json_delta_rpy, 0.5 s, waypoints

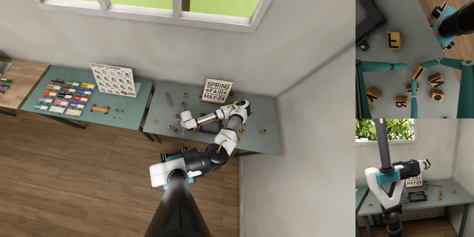R 338 -161 22, 0 0 -100, -6 100 0, 43, tips 0 -26 171, 25 13 172, -26 12 173. Base. Camera 32 -22 1124, 35 -8 -93, -24 -97 0

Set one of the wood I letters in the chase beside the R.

{"arm": {"position": {"x": 32.3, "y": -35.3, "z": 28.4}, "rotation": {"roll": 0.2, "pitch": 0.0, "yaw": -34.3}, "grip": 0.16, "thumb": {"thumb_x": 0.0, "thumb_y": -0.2, "thumb_z": 0.5}, "index": {"index_x": -3.7, "index_y": -0.4, "index_z": -1.2}, "middle": {"middle_x": 4.2, "middle_y": -0.7, "middle_z": -1.4}}}
